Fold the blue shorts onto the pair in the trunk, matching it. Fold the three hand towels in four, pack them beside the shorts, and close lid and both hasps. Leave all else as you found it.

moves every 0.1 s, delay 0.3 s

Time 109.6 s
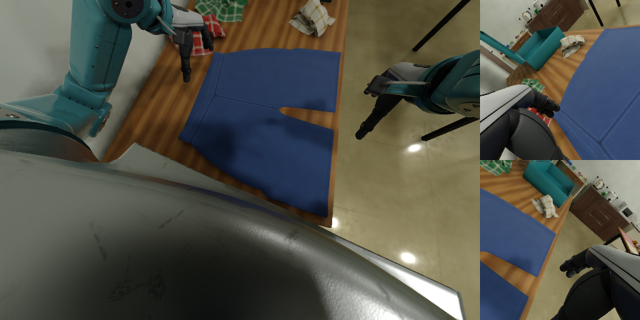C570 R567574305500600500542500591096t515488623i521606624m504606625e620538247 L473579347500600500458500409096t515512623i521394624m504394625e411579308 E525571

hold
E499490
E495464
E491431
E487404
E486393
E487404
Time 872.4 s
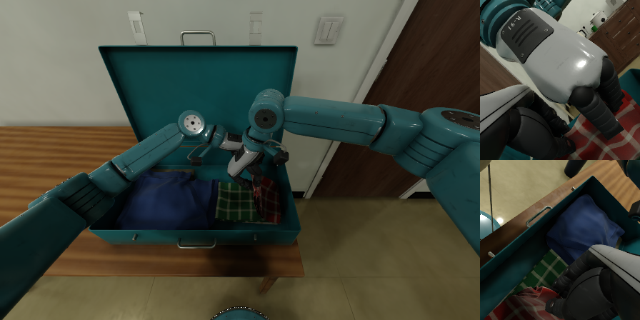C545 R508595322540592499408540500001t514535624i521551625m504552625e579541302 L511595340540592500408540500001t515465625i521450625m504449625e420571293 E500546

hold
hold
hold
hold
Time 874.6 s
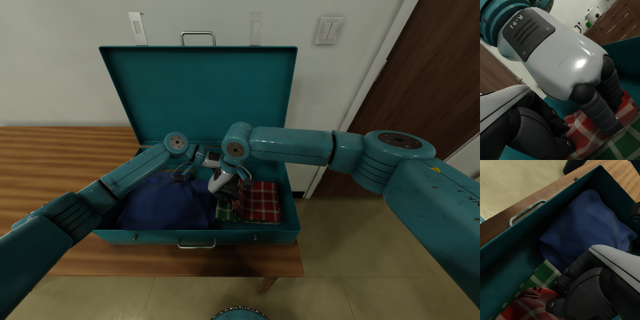C545 R493614322537593500407537500001t514535624i521551625m504552625e565552303 L495614340538593500407538500001t515465625i521450625m504449625e413578287 E500546

R494507499 L494508500
R496505500 L495505501
R497503500 L497503501
L499501500
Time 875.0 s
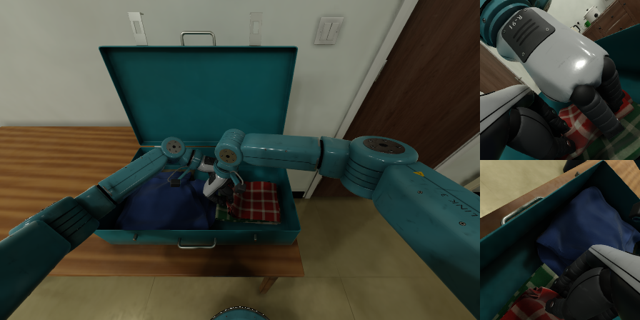C545 R489619322537593500407537500001t514535624i521551625m504552625e560554302 L491619340538593500407538500001t515465625i521450625m504449625e412579285 E500546

hold
hold
R499501500 L499501500
R498502500500501500500 L497502500
R498503500 L497503500
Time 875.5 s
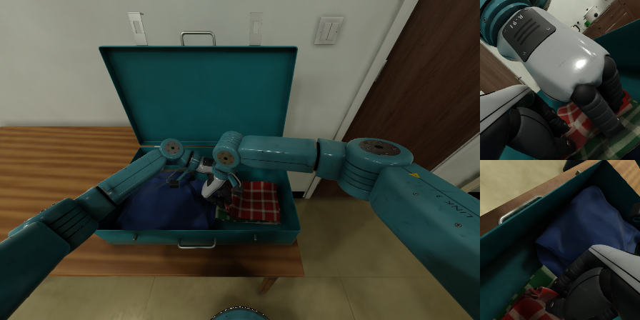C545 R488620322537593500407537500001t514535624i521551625m504552625e559555302 L490620340538593500407538500001t515465625i521450625m504449625e412580284 E500546

R498503500 L497503500
hold
hold
hold
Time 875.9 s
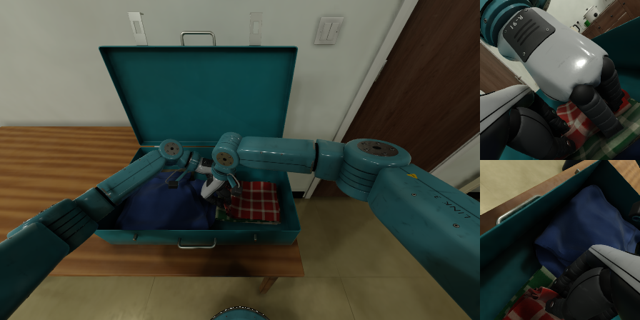C545 R487621322537593500407537501001t514535624i521551625m504552625e558556302 L489621340538593500407538500001t515465625i521450625m504449625e411580284 E500546

Rm501497499
Rt502507498i500497499m501499500 Lt501489497i500505499m501501499
Rt501501499i500505500m500505500 Lt501496498i500495500m500494499
Rt501496500i500515501m500511500 Lt500503499i500488500m500488500
Rt501494500i500512500m500511500 Lt500506499i500486501m500488500
Rt500493501i500510500 Lt500507500i500485500
Rt500496501 Lt500504500i500493499
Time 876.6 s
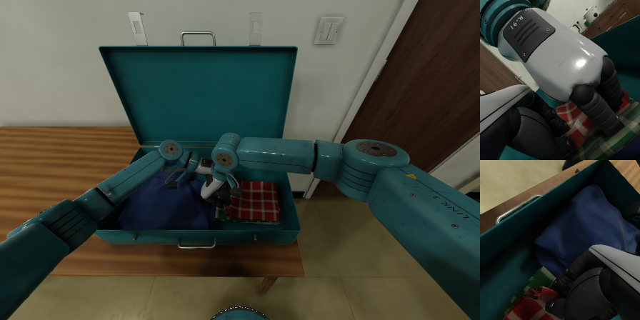C545 R487621322537593500407537501002t514535624i521552626m504553625e558556302 L489621340538593500407538500001t515465625i521450626m504448625e411580284 E500546

Ri500501500
hold
hold
hold
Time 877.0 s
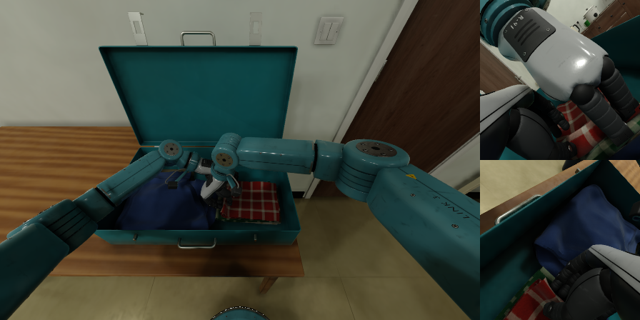C545 R487621322537593500407537501020t515529624i521564625m504564625e558556302 L489621340538593500407538500020t515471624i521435626m504436625e411580284 E500546

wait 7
R499496500 L499496501500500501500
R498491501500500502500 L498492501500500502500
R496487501500500503500 L497487501500500503500
R496484501500500504500 L496484500500500504500
R496483500500500504500e504491502 L496482500500500505500e492486506
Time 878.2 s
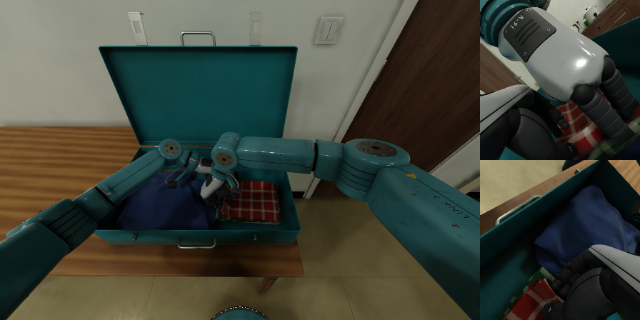C545 R486620322537593500407537501020t515529625i521564626m504564625e558556302 L489620340537593500407537500020t515471624i521435625m504436625e411580284 E500546

R496483501500500504500e504491502 L496482501500500505500e493485507
R496483501500500504500e503492502 L496483501500500504500
R496483501500500504500 L496484501500500504500
R497487500500500503500 L497487501500500503500
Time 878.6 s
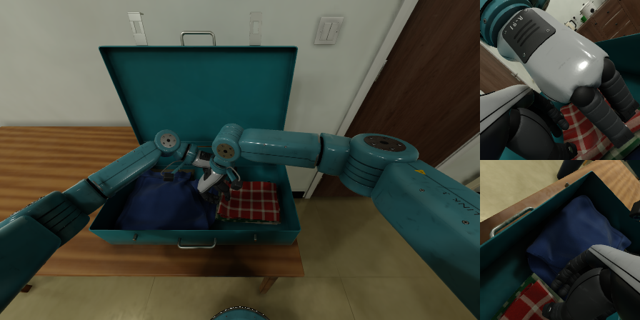C545 R485613323532595500405532501020t515529625i521564626m504564625e560553303 L487613340531595500405531500020t515471624i521435625m504436625e409576286 E500546

R498492500 L499491500
R499496500500500501500 L499496500500500501500
hold
L500500500
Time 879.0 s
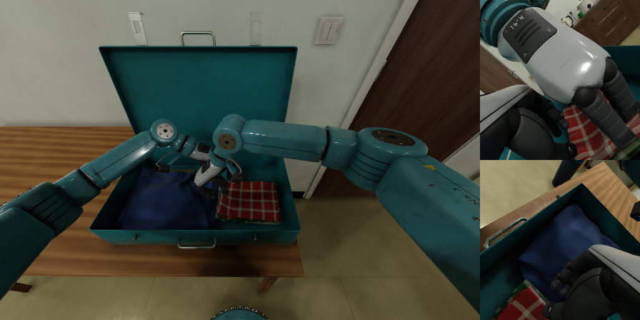C545 R483607323527596500404527501020t515529625i521564626m504564625e561550303 L485607341526597500403526500020t515471624i521435625m504436625e407571288 E500546

hold
R500500500
R500495500e499503497 L500495500e504501498
R500488500e497503494 L500488500e508498496
R499481499e496497491 L500480499e511492494
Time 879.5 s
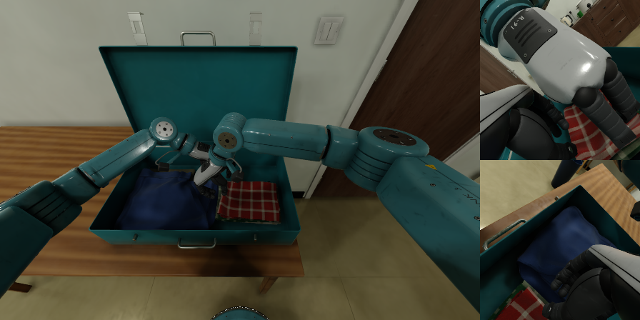C545 R483607323526597500403526501020t515529625i521564626m504564625e561550303 L485607341525597500403525500020t515471624i521435625m504436625e407570288 E500546

R500475499e495491490 L500475499e511487494
R500472500e495488491 L500472500e511483495
R500475500e495487491 L500475500e510482496
R500478500e495485492 L500478500e509482495
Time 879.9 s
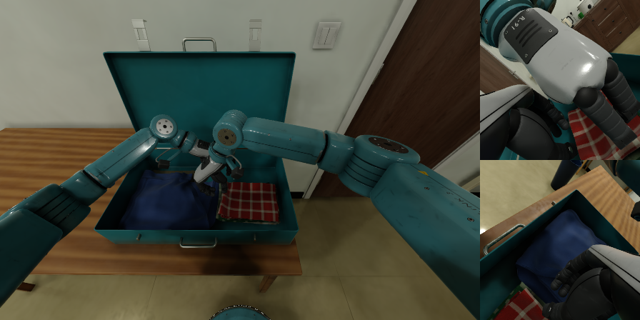C545 R483606325526597500403526501020t515529625i521564626m504564625e560555303 L485605343526597500403526500020t515471624i521435625m504436625e409574289 E500546

R500479500e495484492 L500479500e508481496
R500479500e495485492 L500479500e508481496
R500480500e495485492 L501480500e508481496
R500480500e495485492 L501480500e508481496
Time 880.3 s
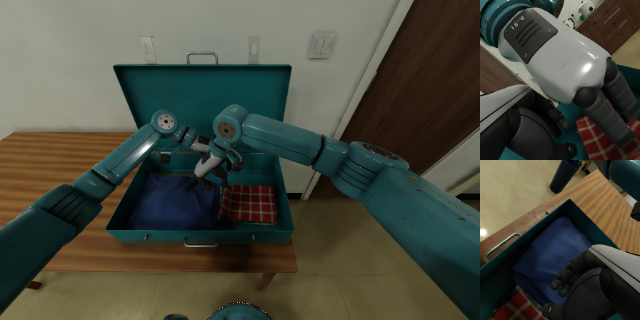C545 R483604328526597500403526501020t515529625i521564626m504564625e559559303 L485604346526597500403526500020t515471624i521435625m504436625e413576290 E500546

R500479501e495485492 L500479500e509481496
R500482500e494486492 L500482500e510482496
R500487500e494489491 L500488500e510484495
Re495498493 Le508493497
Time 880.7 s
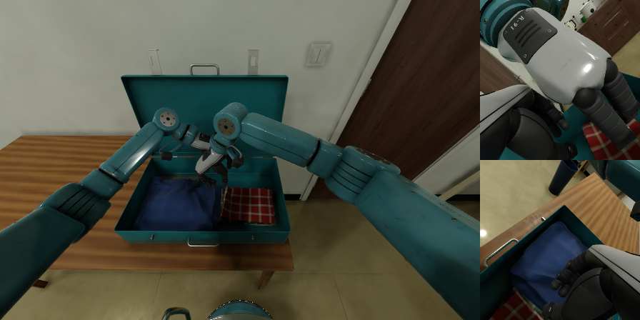C545 R483605331526597500403526501020t515529625i521564626m504564625e557562303 L485605349526597500403526500020t515471624i521435625m504436625e417577291 E500546

R500500500
hold
L499498501500500500500
hold
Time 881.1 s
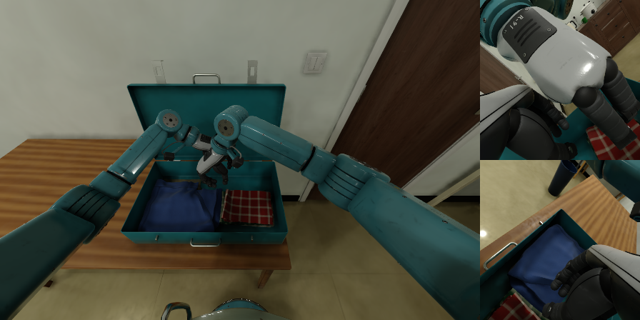C545 R483607333526597500403526501020t515529625i521564626m504564625e554565302 L485608351526597500403526500020t515471624i521435625m504436625e421578292 E500546

R501499500 Lt500502500i500498500m500497500
R506499499499502502500 L495499501500497499500t500506500i500494500m500494500
R513498498498505503500 L488499501499492499500
R521496496497509505500 L481497500498488498500
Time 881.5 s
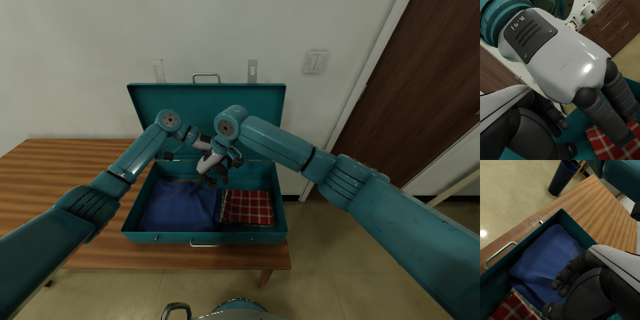C545 R483607333526597500404526501020t515529625i521564626m504564625e554565301 L485607351526597500403526500020t515471624i521435625m504436625e421578292 E500546

R526494495496512507500 L476496500498485497500
R529495494495513508500 L475494501498483497500
R530496494495513508500 L475493501498482497500
R530496494495513507500 L476491502498483496500
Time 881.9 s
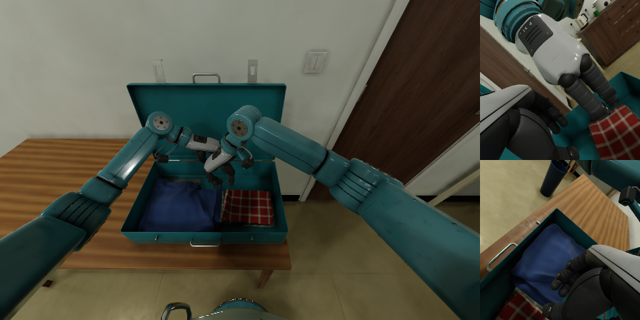C545 R489606332520598495403521509020t515529625i521564626m504564625e561567301 L479606352528596502405528487031t515476624i521430625m504430625e416580289 E500546

R530496493495513507500 L476490502498483496500
R530497493495512507500 L477489502498483497500
R530498493495512508500 L479488502498483497500
R529498492495513508500 L480487503498483497500
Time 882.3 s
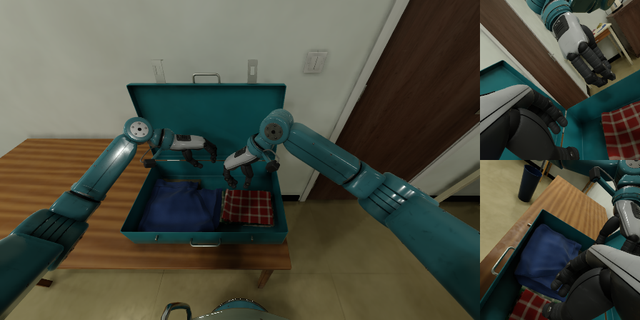C545 R501604329507599486404511527020t515529625i521564626m504564625e577573296 L469603353531595507413532463032t515477624i521430625m504430625e406583281 E500546

R530499492495513507500 L481487504498482496500
R530500492496513508500 L481487503499483496500
R530500492497514508500 L482485504502484495500
R530501491497515508500 L483483505504485494500
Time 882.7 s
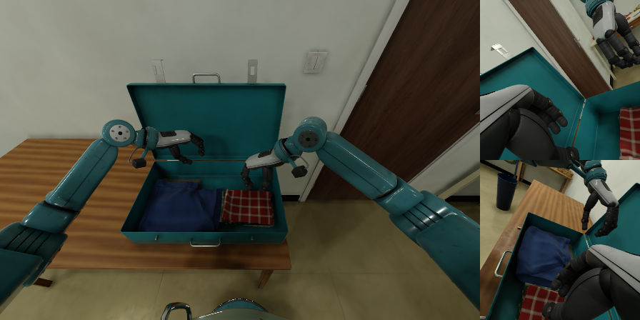C545 R513603326493598479410503544020t515529625i521564626m504564625e592577287 L460598354533594512426534442032t515477624i521430625m504430625e399584275 E500546

R529501490497515509500 L484482506505485494500
R529501490498515509500 L484480507505485494500
R530501490498515509500 L485477509505485494500
R530501490498515509500 L485475510506485494500
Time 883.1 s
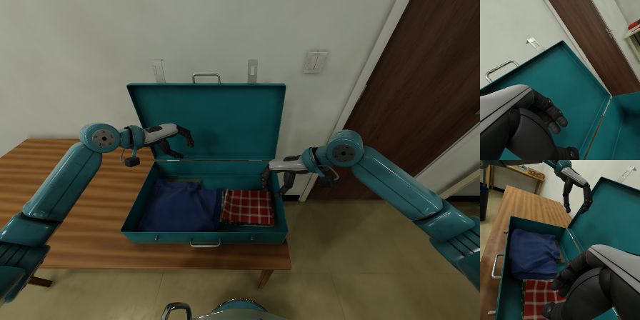C545 R525603322476595478421495562020t515529625i521564626m504564625e606579275 L453591356537590523445541427032t515477624i521430625m504430625e394584269 E500546

R530501489497515509500 L486473512506485494500
R530501489497515508500 L487473513505485494500
R529501489498515508500 L488471513505485494500
R527501489498514508500 L489472513505486494500
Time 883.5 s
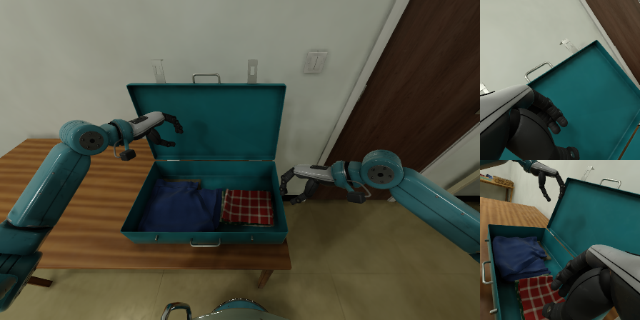C545 R537603318460590483438487578020t515529625i521564626m504564625e618577258 L446581360538584538466551421032t515477624i521430625m504430625e393585265 E500546

R524501490498512508500 L492475511505487495500
R518501492498509506500 L494480510504490496500
R513501495499507504500 L496485508502493497500
R507500498 L497491504501496499500
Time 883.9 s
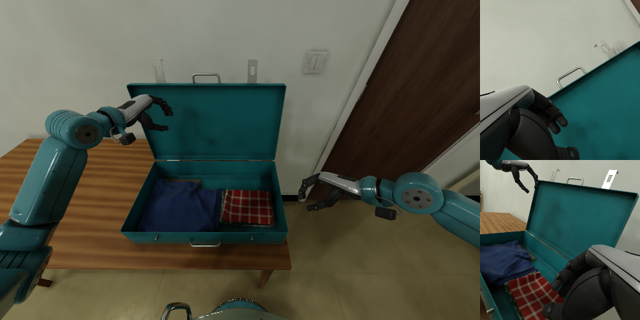C545 R548603314446584490458484589020t515529625i521564626m504564625e629566242 L441569366536578552487559420032t515477624i521430625m504430625e396587267 E500546

R503500499 L499496501501498500500
R501500499500500500500 L500500500
R500500500
hold
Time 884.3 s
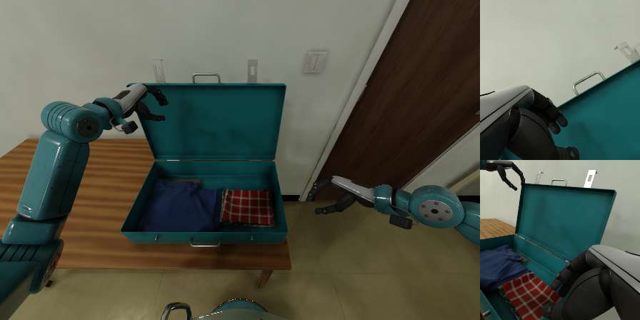C545 R553603312441581494466483593020t515529625i521564626m504564625e633556237 L440563369533575557497561421032t515477624i521430625m504430625e399587271 E500546

hold
B495494499
B485483498
B477473498
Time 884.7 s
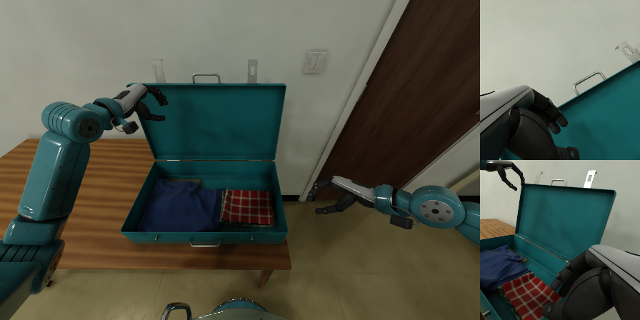C545 R553603312441581494466483593020t515529625i521564626m504564625e633556237 L440563369533575557497562421032t515477624i521430625m504430625e399587270 E500546

B474469498
B478474498
B488486499
hold
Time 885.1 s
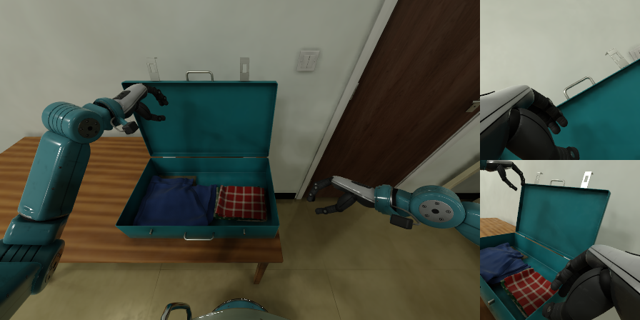C545 R553603312441581494466483593020t515529625i521564626m504564625e631556239 L440563369533575557497562421032t515477624i521430625m504430625e397587272 E500546

hold
hold
hold
hold
